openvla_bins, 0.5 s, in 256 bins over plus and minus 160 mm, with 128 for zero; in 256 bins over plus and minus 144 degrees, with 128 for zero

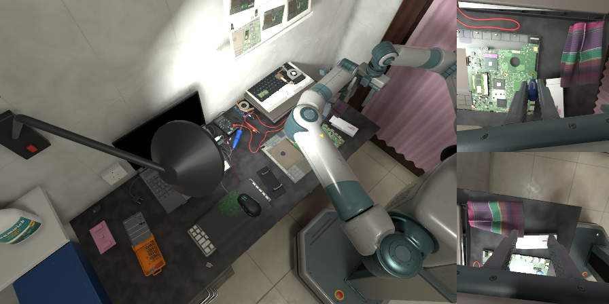R 595 -244 1211, 5 47 88, 64 66 -39, 60. L 458 -188 1227, 5 47 88, 63 -70 34, 19. Base. Camera 1131, -5 -47 -88

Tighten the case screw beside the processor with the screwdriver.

128 128 128 128 128 128 120 129 128 129 131 154 176 0 128 128 128
